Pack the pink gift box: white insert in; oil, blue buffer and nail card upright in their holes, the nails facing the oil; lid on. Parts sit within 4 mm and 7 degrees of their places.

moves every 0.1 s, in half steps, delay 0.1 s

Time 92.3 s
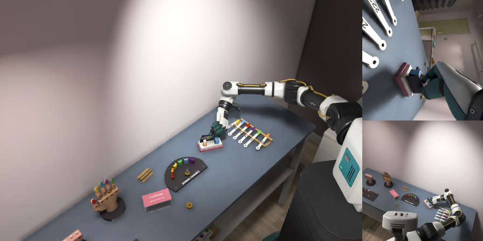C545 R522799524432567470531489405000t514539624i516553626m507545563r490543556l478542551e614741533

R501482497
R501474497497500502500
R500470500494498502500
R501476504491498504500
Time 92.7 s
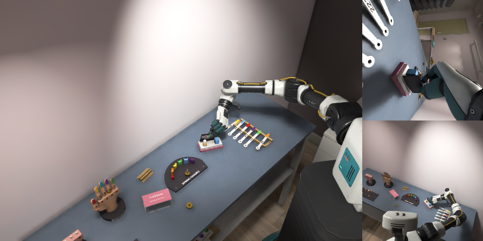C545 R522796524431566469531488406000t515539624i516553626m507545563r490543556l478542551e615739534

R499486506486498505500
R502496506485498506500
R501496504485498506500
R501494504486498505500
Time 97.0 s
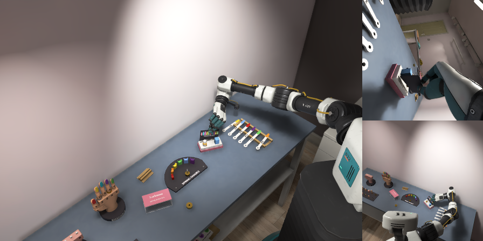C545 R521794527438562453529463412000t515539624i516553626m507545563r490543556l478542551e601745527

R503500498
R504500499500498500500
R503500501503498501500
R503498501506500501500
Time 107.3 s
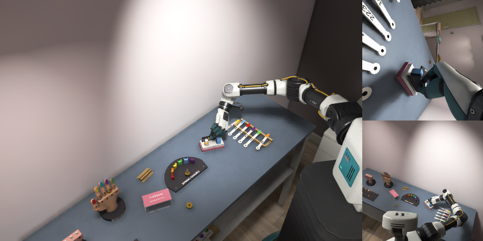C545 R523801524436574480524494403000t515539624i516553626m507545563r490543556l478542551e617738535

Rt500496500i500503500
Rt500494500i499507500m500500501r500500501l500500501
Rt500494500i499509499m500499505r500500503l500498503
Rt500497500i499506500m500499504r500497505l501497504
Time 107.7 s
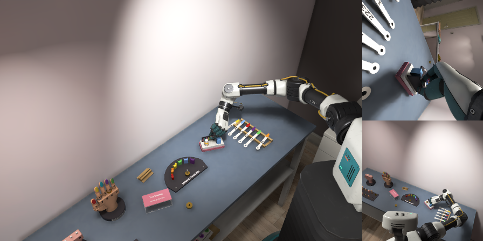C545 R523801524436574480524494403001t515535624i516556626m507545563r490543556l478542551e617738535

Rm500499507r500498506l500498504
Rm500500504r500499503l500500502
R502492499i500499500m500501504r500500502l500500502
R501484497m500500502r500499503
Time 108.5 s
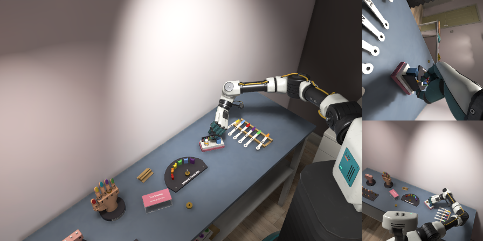C545 R522797524437575482521494402020t515522625i515571626m507544572r490539565l478540558e617734537

R470482463504532485500
R466490458503536483500t500497500m500500501l500499501
R468494461503536483500
R475494467501536484500
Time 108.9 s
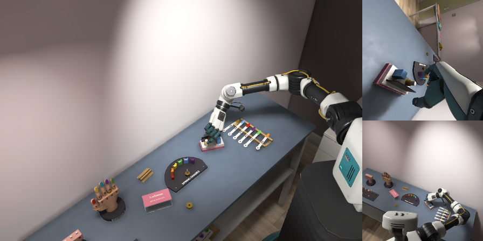C545 R516794517443582498498496400047t515504625i515589626m506544574r490540566l479539559e618734537

R477494470499538484500
R477494467499540484500
R477492463497540485500
R474490459495540486500
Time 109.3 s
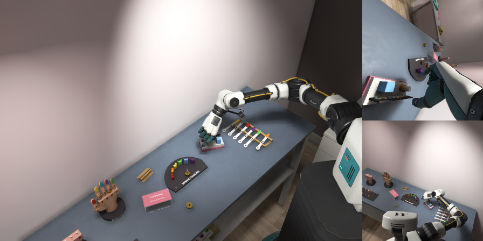C545 R512793512452587509476497403047t515504625i515589626m506544574r490540566l479539560e617741534

R474492459495538486500
R473494460494538487500
R474494462494540487500
R474492462494540487500
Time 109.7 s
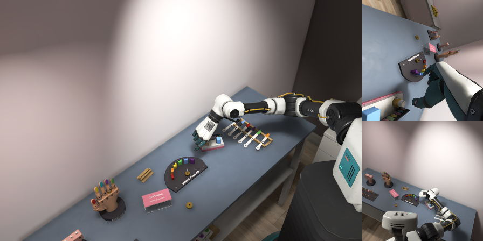C545 R507793505465592517451497413047t515504625i515589626m506544574r490540566l479539560e613756524

R476492461492540488500
R474494459490538490500
R474494462490538490500
R474494462490538490500
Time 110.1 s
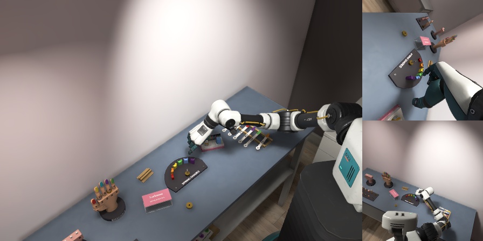C545 R502792498477596519429497429047t515504625i515589626m506544574r490540566l479539560e605768510

R474494462489538491500
R476494461487538492500
R477494463487538492500
R477494463488538494500
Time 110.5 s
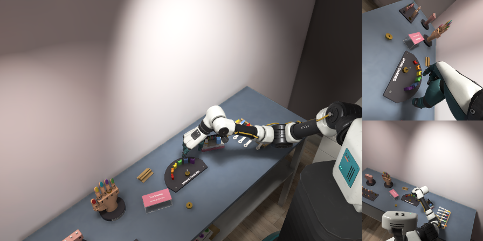C545 R497792490489598515413498450047t515504625i515589626m506544574r490540566l479539560e596773495

R477496463487538495500
R475496464486538497500
R475496464486538497500
R477496463486540497500
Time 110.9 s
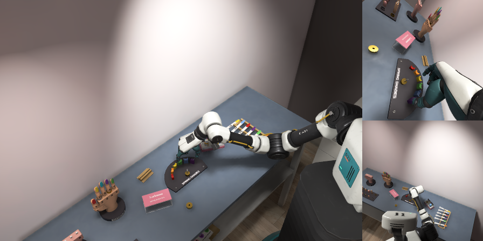C545 R492792483496600508403498475047t515504625i515589626m506544574r490540566l479539560e590775482

R477496463486540497500
R477496463486538500500
R477498463486538500500
R480500463484538501500
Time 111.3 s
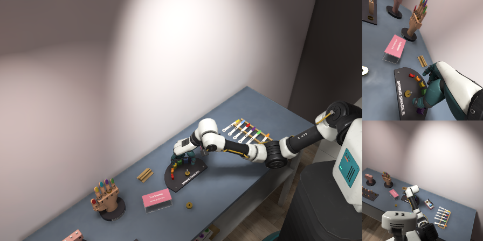C545 R487792476499600498400499502047t515504625i515589626m506544574r490540566l479539560e585775471

R480500463485538503500
R480498463486538505500
R480498463486538505500
R480500463486538505500
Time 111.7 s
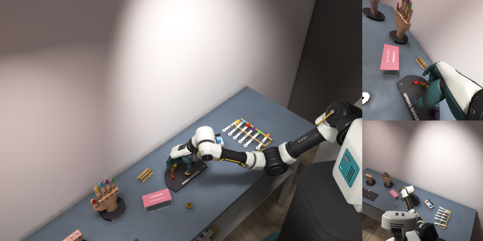C545 R482792468495599488404499528047t515504625i515589626m506544574r490540566l479539560e582774462

R480500463487538506500
R480500463488538508500
R478502461487538509500
R480500463487538509500
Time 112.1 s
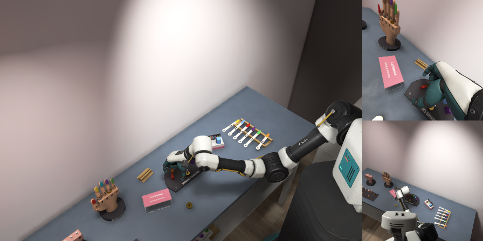C545 R478793461487597481415499552047t515504625i515589626m506544574r490540566l479539560e581772453

R481500462488538511500
R481502462490538510500
R482502459491540511500
R480500460491540511500
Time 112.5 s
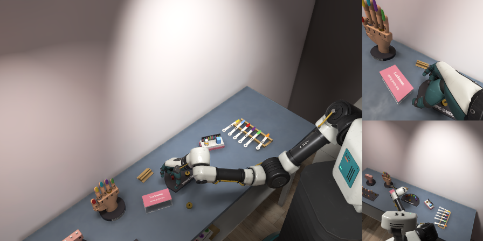C545 R473794454476595478431499572047t515504625i515589626m506544574r490540566l479539560e579770445

R481504462492538513500
R481502462492536513500
R483502465494532512500
R488498472495526511500
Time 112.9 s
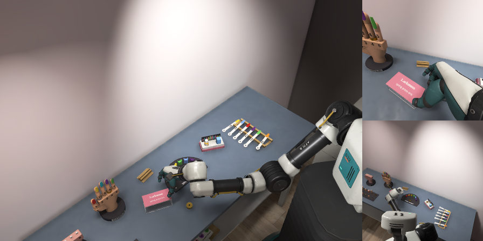C545 R468795446463591481452499588047t515504625i515589626m506544574r490540566l479539560e577766438

R492498478496520508500
R494496485497514507500
R496496491498510504500
hold
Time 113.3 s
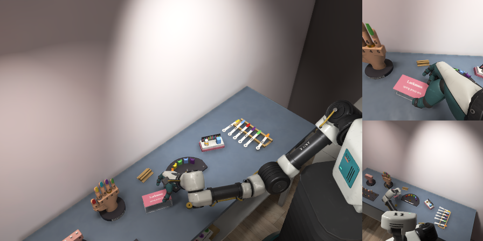C545 R465795442455588484467500594047t515504625i515589626m506544574r490540566l479539560e575762434

hold
R503496498
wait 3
R498498497
R491500494
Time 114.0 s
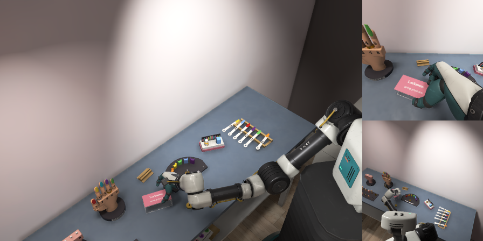C545 R465795441454588485468500595047t515504625i515589626m506544574r490540566l479539560e575762434

R484506491
R482514488
R486522490
R494526495t500504500i500496500
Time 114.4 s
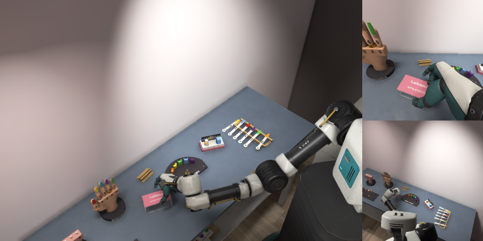C545 R462797440454588485468500595047t515504625i515589626m506544574r490540566l479539560e572759434

R499522498
R502514499t500504500i500496500
Rt500503500i500496500
R504500499t500503500i500496500
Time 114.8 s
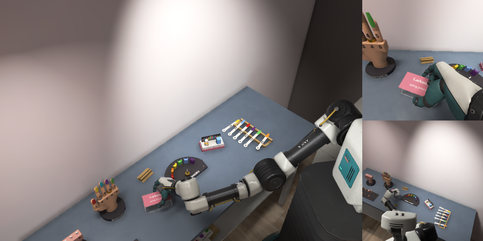C545 R461802439454588485468500595042t515508625i515585626m506544574r490540566l479539560e570757435

Rt500503500i500496500
Rt500503500i500495500
Rt500503500i500495500
R502496499t500503500i500499500
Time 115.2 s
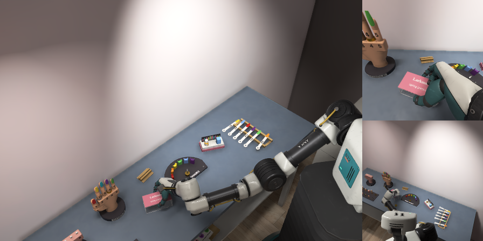C545 R461802439454588485468500595036t515511625i515580626m506544574r490540566l479539560e571757435

Ri500497500
Rt500507499i500493499m501500498r500500498l500501498
Rt501511499i501488498m501500497r500500497l501500497
Rm500500497l501501497
Rt501513499i501488499m500500497r500500497l501501497
R503496501m500500497r500500497
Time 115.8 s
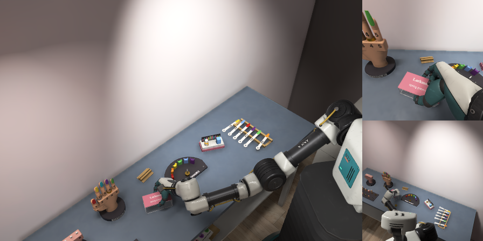C545 R461802439454588485468500595034t515512624i515578625m506544571r490540563l479540557e571757435

Rm500500497l500500498
Rm500500497r500500497l500500498
hold
Ri501488498m500500497r500501497l500501498
hold
R502492499m500500497r500501498l500501498
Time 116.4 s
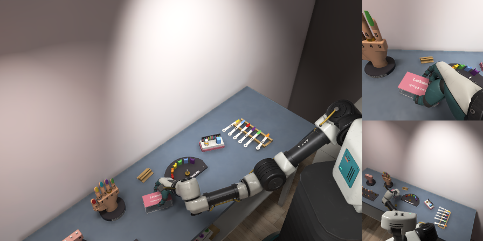C545 R461802440454588485468500595034t515512624i515578625m506544566r490541558l479541553e571757435

R502484499
R503466501
R506450501t500513499m500501498r499501499
R514434510
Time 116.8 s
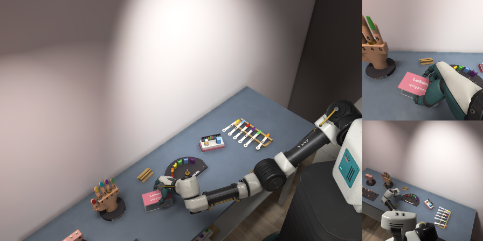C545 R461797440454588485468500595034t515512624i515578625m506544563r490541557l478541551e571758434

R524420525503500501500
R540424548
R555444569504502499500
R565468584
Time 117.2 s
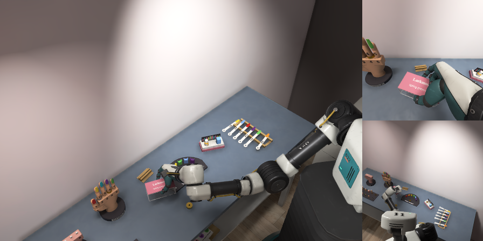C545 R466785447454588486468499595034t515512625i515578625m506545562r490542556l478542551e574761435

R568484589504504499500
R570494591
R572496591504504499500
R572496591504504499500
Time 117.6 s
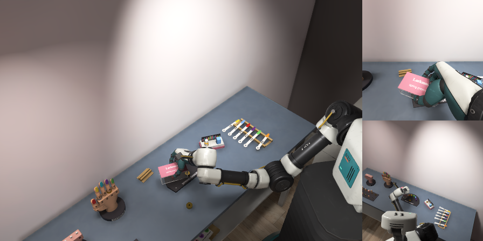C545 R480783465454588488470497595034t515512625i515578625m506545562r490542556l478542551e582772443

R572496591504504499500
R570496591504504499500
R571496592503504498500
R570496591503504498500
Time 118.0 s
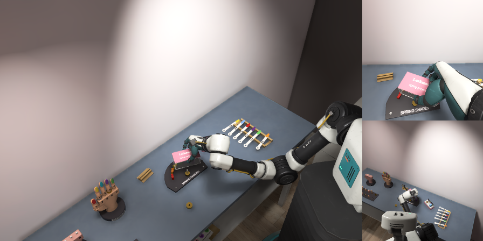C545 R494783483454588492472494596034t515512625i515578625m506545562r490542556l478542551e592780456

R571496589504504499500
R571496589504504499500
R571494589504504499500
R568494589504504499500
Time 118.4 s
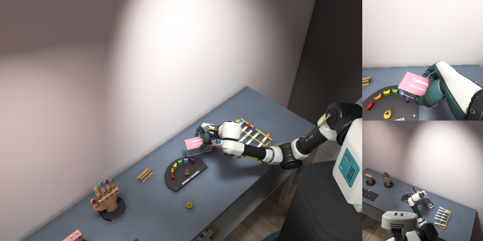C545 R507783502454589495475492597034t515512625i515578625m506545562r490542556l478542551e603784477

R566496586504504499500
R558496574503502498500
R548496559503502498500
R537496543
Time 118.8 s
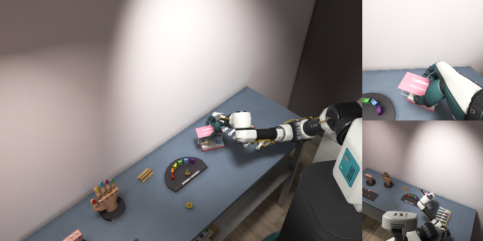C545 R520783518455589498477490597034t515512625i515578625m506545562r490542556l478542551e619776505

R524496527
R512496514
R505496504
hold
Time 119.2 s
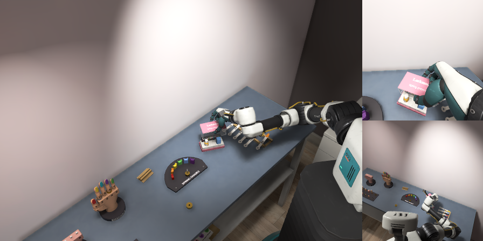C545 R524782524455589499477490597034t515512625i515578625m506545562r490542556l478542551e627763521

hold
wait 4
R498498497
hold
hold
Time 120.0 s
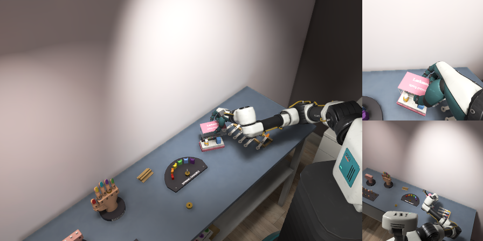C545 R524782524455589499477490597034t515512625i515578625m506545562r490542556l478542551e627763522

hold
R499498496
R497500492
R497500488
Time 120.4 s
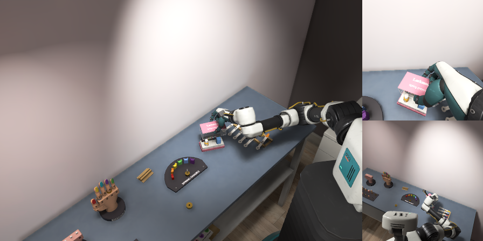C545 R524783524455589499477490597034t515512625i515578625m506545562r490542556l478542551e627763521

R495500486
R495500486
R495500486
R495500486500502500500
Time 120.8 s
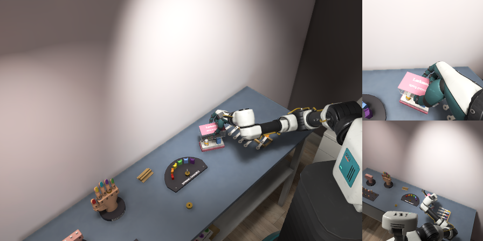C545 R523783521455589499477490597034t515512625i515578625m506545562r490542556l478542551e625768516

R495502486
R495500486
R497502488499500498500
R500504493
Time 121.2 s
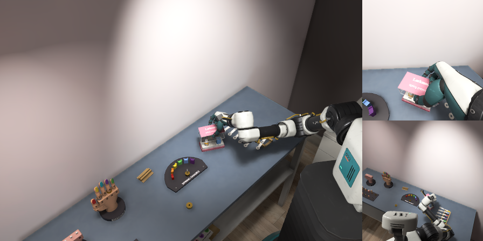C545 R522784519456590499478490597034t515512625i515578625m506545562r490542556l478542551e623773511

R501508497
R502510499
R501510497
R501508497
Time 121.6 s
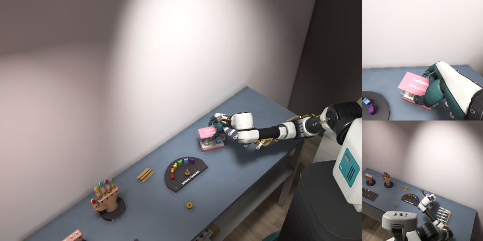C545 R522786519456590499478491597034t515512625i515578625m506545562r490542556l478542551e623774509

R501510497
R501510497t502513499r500501499
R501510497
R501508497
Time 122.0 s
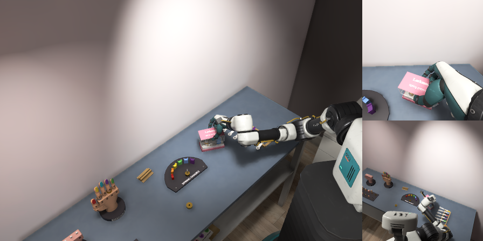C545 R522789519456590499478491597034t515512625i515578625m506545562r490542556l478542551e624775507

R501508497
R502510499
R502510499
R501510497
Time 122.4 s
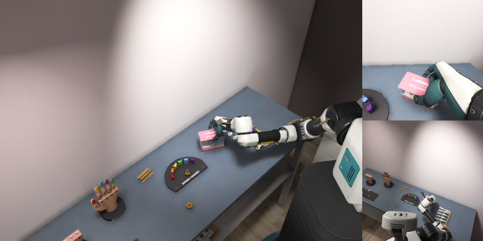C545 R522791519456590499478491597034t516512625i515578625m506545562r490543556l478542551e624776506

R501508497
R501508497
R502506499
R502504499
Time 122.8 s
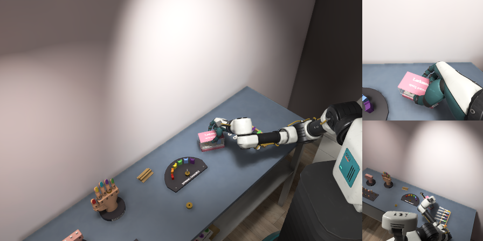C545 R522794519456590499478491597034t516512625i515578625m506545562r490543556l478542551e625777505

R501502502
R502500503
R505498507498500501500t500513499
R506500508494500502500
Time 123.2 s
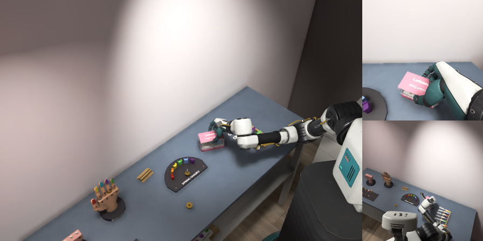C545 R522795519456590499478491597034t516512625i515578625m506545562r490543556l478542551e626777505

R506502508491500504500
R506506508488500503500
R503506508486500505500
R503508505487500502500
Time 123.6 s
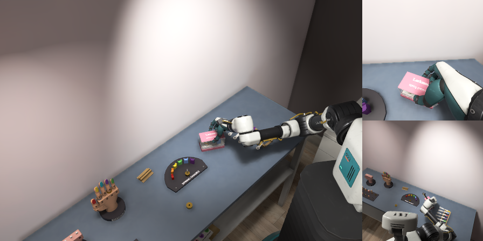C545 R523796521454589493478497598034t515512625i515578625m506545562r490543556l478542551e629772512

R500508500
R501508497
R499504496
R501500497
